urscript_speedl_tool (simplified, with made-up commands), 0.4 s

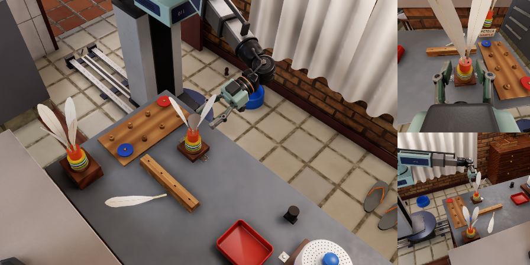R 30 787 690, -76 32 -57, -61 -6 79, 50. Base. Camera 915, 0 78 63, 100 -1 0

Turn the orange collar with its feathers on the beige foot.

speedl(in_tool([-0.046, 0.026, 0.051, 0.53, -0.24, -0.11]), a=5)
rq_move(123)
set_base([0.000, 0.000, 0.000])
